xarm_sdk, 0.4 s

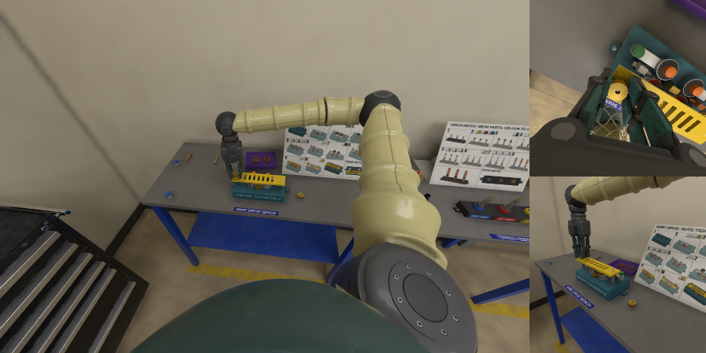R 679 -285 132, -1 0 -100, -47 -88 0, 25. Base. Head -35 45. Camera 117 -47 704, 58 -41 -71, -57 -82 0
arm.set_servo_cartesian([679.1, -285.3, 131.6, 179.8, 0.3, -28.0])
arm.set_gripper_position(188)
base.move(0.0, 0.0, 0.0)
head.move(-35.0, 45.0)

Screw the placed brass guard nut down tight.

arm.set_servo_cartesian([679.3, -285.9, 131.2, 179.9, 0.3, -38.4])
arm.set_gripper_position(135)
